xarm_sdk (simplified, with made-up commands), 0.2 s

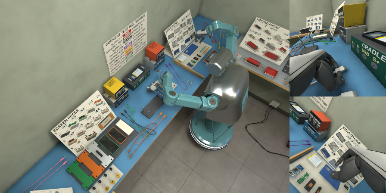R 470 -309 220, 0 4 -100, 100 -7 0, 11, tips 15 28 124, 15 65 125, 6 44 75. L 669 239 5, 54 -3 -84, -5 -100 0, 3, tips 19 -33 106, 18 -60 108, 6 -44 66. Base. Camera 186 1122 1474, 27 -46 -85, -86 -50 -1
right.set_servo_cartesian([469.8, -309.3, 220.4, -179.8, -2.2, 86.1])
right.set_gripper_position(96)
right.move_thumb(15.2, 28.4, 124.1)
right.move_index(15.3, 64.9, 125.3)
right.move_middle(6.2, 43.8, 74.6)
left.set_servo_cartesian([669.3, 239.1, 5.3, 179.8, -32.9, -2.7])
left.set_gripper_position(30)
left.move_thumb(18.9, -33.2, 106.5)
left.move_index(18.2, -59.7, 108.0)
left.move_middle(6.3, -43.6, 66.0)
base.move(0.0, 0.0, 0.0)

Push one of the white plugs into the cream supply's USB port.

right.set_servo_cartesian([469.3, -309.1, 220.6, -179.8, -2.2, 86.1])
right.set_gripper_position(101)
right.move_thumb(14.8, 27.7, 124.2)
right.move_index(14.4, 65.1, 125.6)
right.move_middle(6.2, 43.7, 74.6)
left.set_servo_cartesian([657.1, 242.0, 37.4, 179.6, -33.6, -4.7])
left.set_gripper_position(0)
left.move_thumb(18.9, -47.2, 98.4)
left.move_index(21.2, -45.7, 99.1)
left.move_middle(6.3, -43.6, 64.4)
